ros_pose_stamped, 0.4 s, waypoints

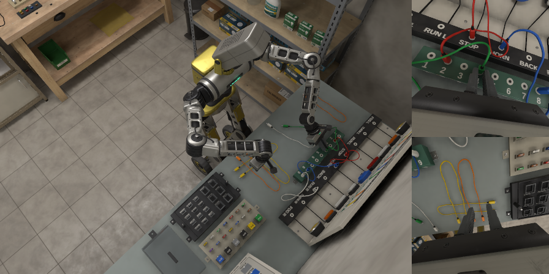R 471 -211 1026, 0 0 -100, 0 -100 0, 28. L 629 158 903, 70 8 -71, 11 -99 0, 12. Base. Camera 726 -736 2469, -34 29 -89, 71 70 -5
right_pose: {position: {x: 0.4713, y: -0.2106, z: 1.0262}, orientation: {x: 1.000, y: 0.000, z: 0.000, w: 0.000}}
right_gripper: {position: 0.0277}
left_pose: {position: {x: 0.6292, y: 0.1578, z: 0.9029}, orientation: {x: -0.922, y: -0.050, z: -0.382, w: 0.021}}
left_gripper: {position: 0.0117}
base: {forward: 0.0000, left: 0.0000, turn_left: 0.000}

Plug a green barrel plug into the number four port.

right_pose: {position: {x: 0.4705, y: -0.2106, z: 1.0277}, orientation: {x: 1.000, y: 0.000, z: 0.001, w: 0.000}}
left_pose: {position: {x: 0.6284, y: 0.1571, z: 0.9058}, orientation: {x: -0.923, y: -0.050, z: -0.380, w: 0.020}}
left_gripper: {position: 0.0000}
base: {forward: 0.0001, left: 0.0000, turn_left: 0.000}
